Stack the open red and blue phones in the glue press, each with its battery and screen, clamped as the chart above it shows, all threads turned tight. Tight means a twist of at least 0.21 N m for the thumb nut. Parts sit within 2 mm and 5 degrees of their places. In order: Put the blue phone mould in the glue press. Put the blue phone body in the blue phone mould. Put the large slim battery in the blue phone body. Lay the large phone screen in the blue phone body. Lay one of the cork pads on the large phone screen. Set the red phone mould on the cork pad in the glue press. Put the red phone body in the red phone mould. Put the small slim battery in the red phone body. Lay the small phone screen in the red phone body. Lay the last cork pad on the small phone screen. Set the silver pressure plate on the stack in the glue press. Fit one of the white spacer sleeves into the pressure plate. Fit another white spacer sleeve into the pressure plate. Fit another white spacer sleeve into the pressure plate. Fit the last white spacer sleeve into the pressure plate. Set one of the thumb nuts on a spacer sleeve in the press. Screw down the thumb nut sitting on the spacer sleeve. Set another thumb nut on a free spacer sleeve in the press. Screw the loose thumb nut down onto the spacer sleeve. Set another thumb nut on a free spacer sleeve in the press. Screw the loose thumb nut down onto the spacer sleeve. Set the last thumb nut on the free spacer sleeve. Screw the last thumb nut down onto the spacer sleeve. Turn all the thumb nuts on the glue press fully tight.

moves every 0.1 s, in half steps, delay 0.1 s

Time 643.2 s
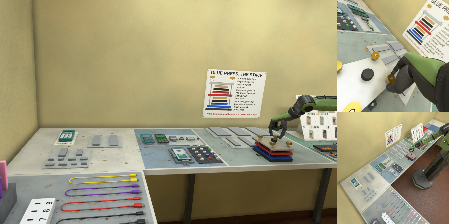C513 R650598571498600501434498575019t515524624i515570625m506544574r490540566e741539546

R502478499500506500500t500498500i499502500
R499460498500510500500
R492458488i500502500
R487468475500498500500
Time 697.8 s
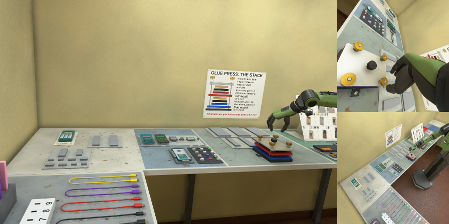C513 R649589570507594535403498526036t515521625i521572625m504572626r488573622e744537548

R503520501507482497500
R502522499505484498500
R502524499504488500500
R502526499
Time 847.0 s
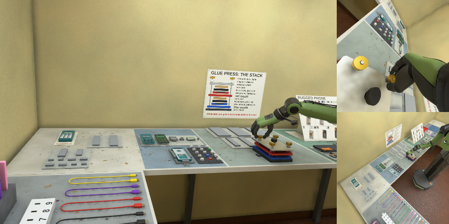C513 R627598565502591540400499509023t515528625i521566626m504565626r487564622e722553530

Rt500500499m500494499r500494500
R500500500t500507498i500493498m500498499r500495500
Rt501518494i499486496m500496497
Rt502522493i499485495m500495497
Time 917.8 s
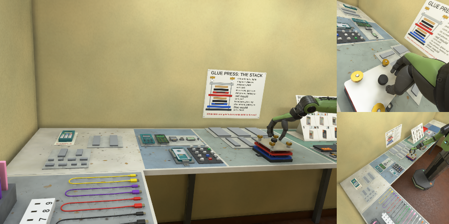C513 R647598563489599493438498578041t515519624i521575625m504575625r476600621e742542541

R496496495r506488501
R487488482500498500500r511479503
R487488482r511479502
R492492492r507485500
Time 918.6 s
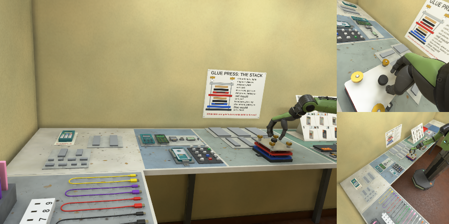C513 R644595561489599493438499578041t515519624i521575625m504575625r487575621e740544539

R496484511500508500500
R502488519500510500500
R509492525500512500500
R519494527500512500500
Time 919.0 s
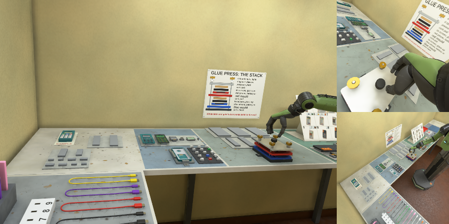C513 R644592564488599493443499582041t515519624i521575625m504575625r487575621e739542543

R524498524500510500500
R527500521500508500500
R523500516500506500500
R513498510
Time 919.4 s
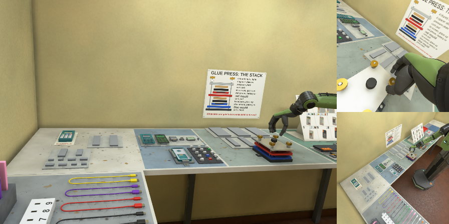C513 R649592569488599494449499586041t515519624i521575625m504575625r487575621e743537548

hold
R500500500
hold
hold
hold
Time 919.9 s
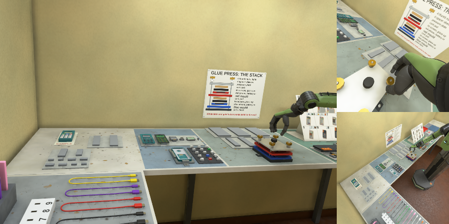C513 R650592569488599494449499586041t515519624i521575625m504575625r487575621e743536549

hold
R485500487501494497500t500495500i500505500m500505500r500505500
R471498474503486497500t500492500i500508500m500508500r500508500
R461500461503478497500i500507500
R456502450505470496500
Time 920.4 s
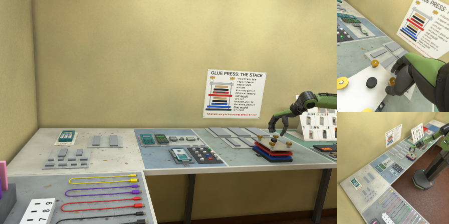C513 R646592566490599495443499582052t515514624i521580625m504580625r487581621e739542543

R455504439505464496500
R460504430506462495500
R469504422506458495500
R478504416507458497500
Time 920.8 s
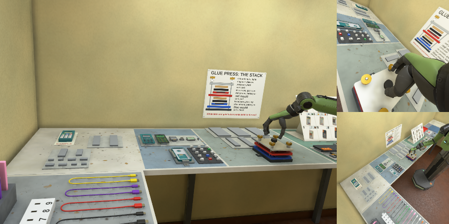C513 R638592553495600497424498565056t515512624i521582625m504583625r487583621e732551528

R493504416507458497500
R505504417509460496500
R514504424507466497500
R518504433505472498500
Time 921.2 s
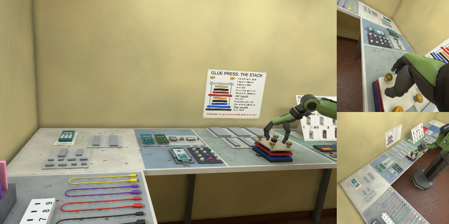C513 R637593536498600502408497539056t515512624i521582625m504583625r487583621e733553510

R521508445505476498500
R520514456505482498500
R511518475503490501500
R502520490
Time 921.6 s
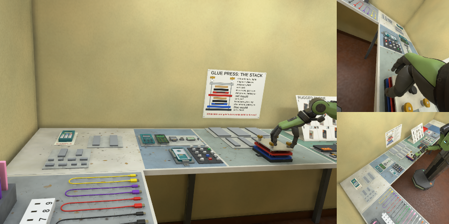C513 R641595526499600506403497524056t515512624i521582625m504583625r487583621e736551499

R499520498
R498518501
R499510503499502498500
R501504506
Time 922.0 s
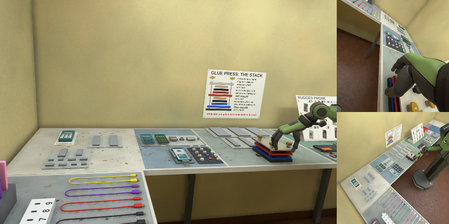C513 R641599525498600506403497524056t515512624i521582625m504583625r487583621e736551499

R499502507500502500500
R497500508
R496500506
R493500510500502500500
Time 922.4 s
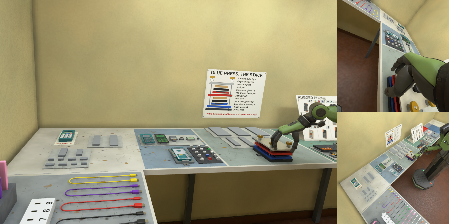C513 R641599526499600506403497525056t515512624i521582625m504583625r489581621e736552500

R492500512
R491500515500504500500r498504501
R489500516
R488502518r497508501
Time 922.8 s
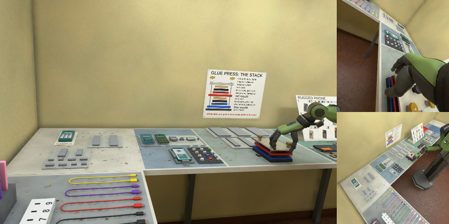C513 R639599527499600506404497526056t515512624i521582625m504583625r491577621e734552502

R489502520500504500500r496511501
R491502519r495513501
Rr493513500
Rr492514500
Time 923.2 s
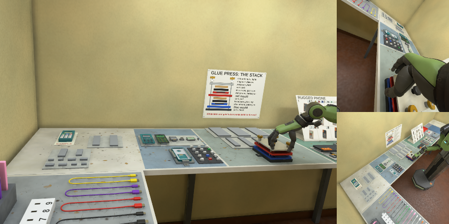C513 R638599528499600506404497527057t515511624i521582625m504583625r492577621e733553503

Rr491515500
Rr491515500
Rr490515500
Rr489515500
Rr489516500
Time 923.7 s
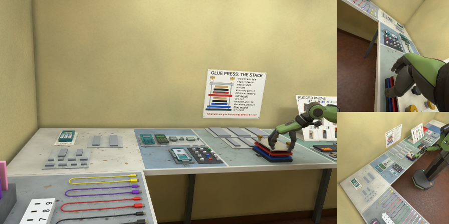C513 R638599528499600506404497527057t515511624i521582625m504583625r491579621e733553503

Rr488516499
Rr488517499
Rr487517499
Rr487517499
Rr486517499
R493500523r485517499
R490500526498506501500
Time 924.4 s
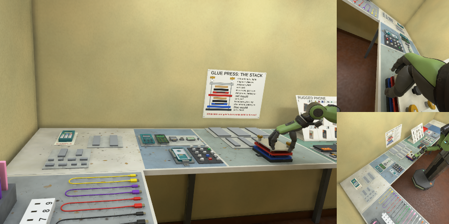C513 R639599528499600506404497526057t515511624i521582625m504583625r490580621e733553502

R487500530r484518499
R488500532
Rr483520498
Rr483521498
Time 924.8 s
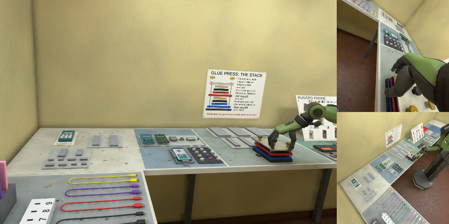C513 R638599528499600506404498527057t515511624i521582625m504583625r490578621e733553503

Rr482522498
Rr481523498
Rr481524498
Rr480525497
hold
Rr480526497
Rr479526497
Rr479527496
R490502526r479528496
R490502522499504503500
R488502518499502503500r479528496
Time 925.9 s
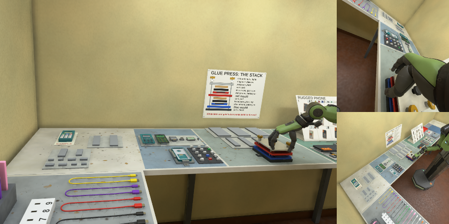C513 R639599528499600506404497527057t515511624i521582625m504583625r490581621e733553503

R489500514498502501500r478528495
R488500512498502501500r478527495
R488498512498502501500
R488498512498502501500
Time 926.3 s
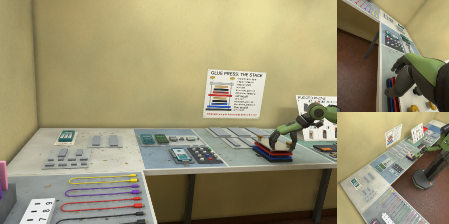C513 R639599526499600506403497525057t515511624i521582625m504583625r484583622e733553501

R488498512498500501500r481525495
R487496510r483524495
R485492511r485524495
R481486515r488523495
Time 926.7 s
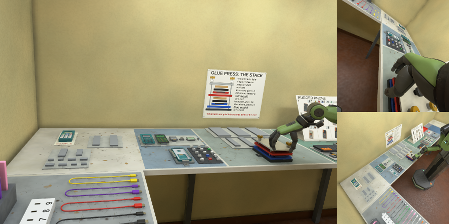C513 R638599525499600506403498524057t515511624i521582625m504583625r480584622e733553499

R479478516r490523496
R481480517r491523496
Rr498510498
Rr511488503
